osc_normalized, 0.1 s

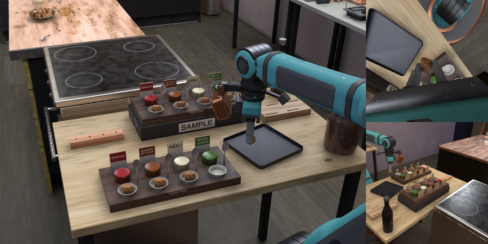R 294 33 930, 0 0 -100, -82 57 0, 30. Camera -599 651 1587, 79 -36 -50, -42 -91 0

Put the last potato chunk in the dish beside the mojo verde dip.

[-0.017, 0.025, 0.010, -0.002, -0.002, 0.121, 0.47]
